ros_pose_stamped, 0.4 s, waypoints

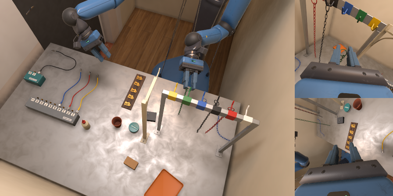R 699 -122 279, -9 64 -77, 62 -57 -54, 36. L 592 294 324, 82 54 -19, 57 -79 21, 24. Base. Camera 1061 459 1119, -35 -30 -89, -65 76 0
right_pose: {position: {x: 0.6992, y: -0.1219, z: 0.2791}, orientation: {x: -0.882, y: -0.323, z: -0.073, w: 0.335}}
right_gripper: {position: 0.0357}
left_pose: {position: {x: 0.5919, y: 0.2943, z: 0.3239}, orientation: {x: -0.709, y: -0.300, z: -0.627, w: 0.114}}
left_gripper: {position: 0.0237}
base: {forward: 0.0000, left: 0.0000, turn_left: 0.000}

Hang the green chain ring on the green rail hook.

right_pose: {position: {x: 0.6995, y: -0.1221, z: 0.2789}, orientation: {x: -0.882, y: -0.323, z: -0.074, w: 0.335}}
left_pose: {position: {x: 0.5864, y: 0.2802, z: 0.4041}, orientation: {x: -0.645, y: -0.324, z: -0.680, w: 0.128}}
left_gripper: {position: 0.0189}
base: {forward: 0.0001, left: 0.0000, turn_left: 0.000}
